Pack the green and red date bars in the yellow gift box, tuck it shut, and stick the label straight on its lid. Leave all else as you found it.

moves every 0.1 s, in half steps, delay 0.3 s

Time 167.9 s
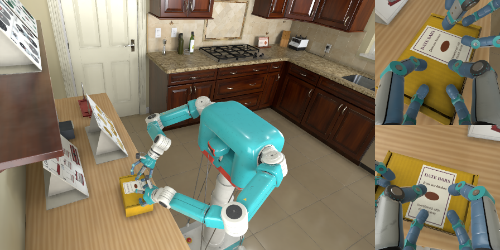C534 R454730463449577461500545589046t500471623i529500623m500530623r471500623e468704552 L467736446442558556520443580043t500529623i529500623m500473622r473500622e561689383

R468520476 Lm500494502r495500502
R488522492 Lm500493502r494500502
R498514499
Lm500492501r494500501
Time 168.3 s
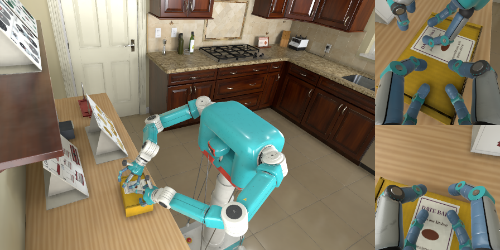C534 R442734454449577461500546589046t500471623i529500623m500530623r471500623e469703546 L467736446442559556519443580042t500529623i529500623m500474622r474500622e561689383

Rm500500501 Lr493500501
Rr498500500 Lm500491501
Lr492500501
R500504500 Lm500491501
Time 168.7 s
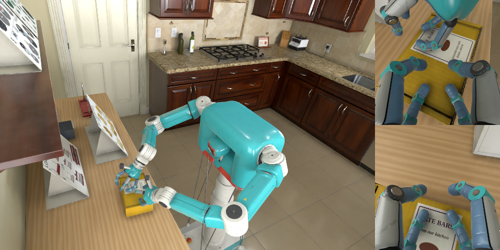C534 R441736454449576460499546589045t500471623i529500623m500529622r472500623e469704546 L467736446442559556519443580042t500529623i529500623m500474623r473500623e561689383

R504506501r498500501 Lm500490502r492500501
R522506510 Lr492500501
R540506518r497500501 Lm500490502r491500501
R550506521m500504501 Lm500489502
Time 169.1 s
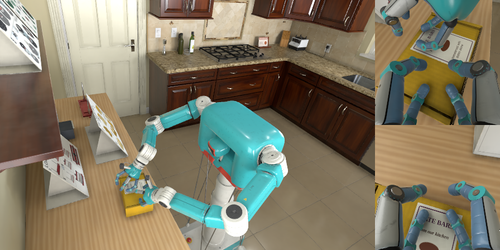C534 R441736454449576460499546589044t500471623i529500623m500528623r472500622e469704546 L467736446442559556520443580043t500529623i529500623m500473623r473500623e561689383

R550506521r495500502
R550506521m500505501r494500502 Lm500489502r491500501
R549504523m500506501 Lm500488502
R546506526m500506502r493500502
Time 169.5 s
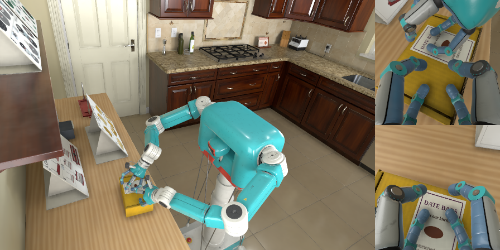C534 R449737457449576460499546589042t500471623i529500623m500526623r474500622e470707550 L467736446442559556520443580043t500529623i529500623m500473623r472500623e561689383

R535506527m500506502r493500502
R504504518r492500502 Lm500487501
R470504507503500499500 Lr491500500
R451504496m500506501
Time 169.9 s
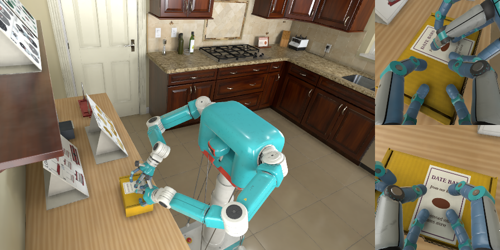C534 R459737462449576460499546589044t500471623i529500623m500527623r473500623e471709553 L467736446442559556520443580043t500529623i529500623m500473623r472500623e561689383

R446504486m500506501r494500501 L503514499501500498500m500487502r490500501
R447506482
R448506480 Lm500487502
R445506481 L503514499
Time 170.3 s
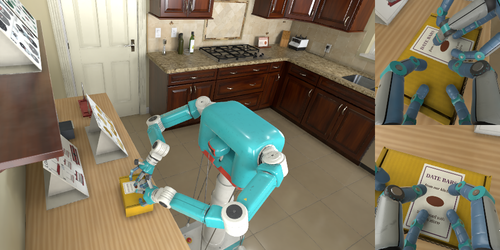C534 R453736462450576460499546589045t500471623i529500623m500529623r471500623e469707553 L467736446442559556520443580044t500529623i529500623m500472623r472500622e561689383

R447506482
R467506491m500504501 Lm500487502r490500502
hold
R493508502r496500502
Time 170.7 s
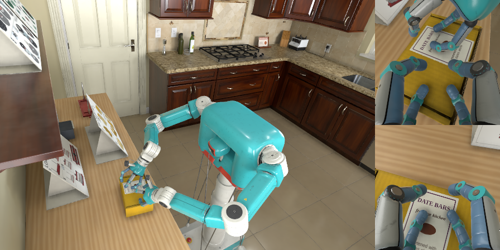C534 R443736458450577460499546589046t500471623i529500623m500530623r470500623e469704550 L467736446442558556520443580045t500529623i529500623m500471623r471500623e561690383

hold
R496506501 L503512499
R496502501 L503506499
R496494501m500503501r497500502 L503500499m500487502
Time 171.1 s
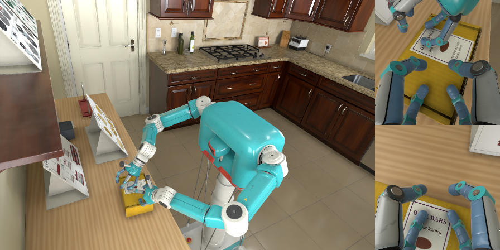C534 R440736457450577460499546589046t500471623i529500623m500530623r470500623e468704550 L467736446442558557520443580045t500529623i529500623m500471623r471500623e561690383

R496488501 L503492499m500487502r492500501
R499480504m500500501 L506482496
R502460513m500497499r502500499 L517456482500492500500m500493501r500500499
R505444527499498502500r504500498 L529432472500484500500m500503500r506500499
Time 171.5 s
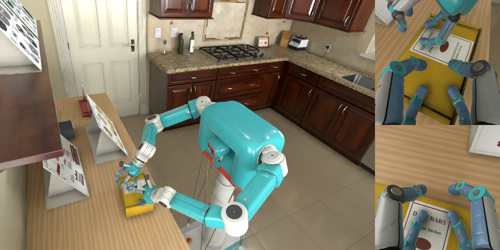C534 R440735457450577460499545589048t500471623i529500623m500532624r468500624e468703549 L467735446442559557520443580048t500529623i529500623m500468624r467500624e561689383

R511446554496494505500 L536442464498476499500m500510498r507500499
R515462579492490506500 L539466460498468499500m500510498r506500499
R518476589491486508500e503504609 L541478461498464499500m500507498
R521482592490484509500e513504616 L539480460501462498500m500504499
